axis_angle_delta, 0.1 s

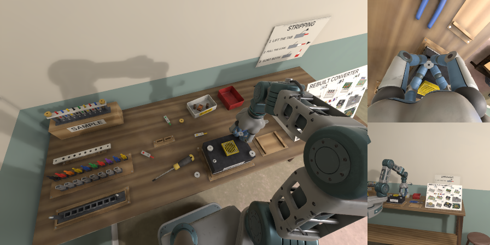R 315 432 104, 0 0 -100, -25 -97 1, 17, tips 0 -19 156, 19 0 157, 0 18 157, -18 0 157. Base. Head 70 58. Camera -36 228 697, 18 50 -85, 94 -34 0

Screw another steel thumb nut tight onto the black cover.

position: 0.0 0.0 0.1; rotation: 0.41 -0.15 -0.90 1.1; gripper: 0.3; thumb: 0.0 1.1 -0.5; index: -1.9 0.0 -1.0; middle: 0.0 -1.8 -1.0; ring: 1.9 0.0 -1.0
base: 0.0 0.0 0.0
head: -0.1 0.0
